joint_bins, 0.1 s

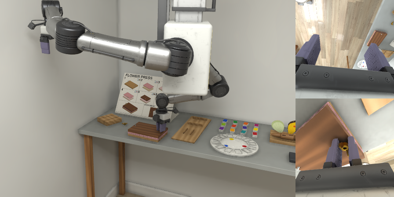R joints -47 25 8 125 23 -79 -39, 127 -359 57, 0 1 -100, -74 68 0, 17. L joints 100 7 -79 67 -86 101 45, 595 -18 560, 4 -6 -100, -28 -96 5, 94. Torso joints 680. Base. Camera -1 1304 774, 12 -95 -30, -99 -13 1

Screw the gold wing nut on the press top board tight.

128 126 129 128 127 127 134 45 128 128 128 128 128 128 128 255 128 128 128 128
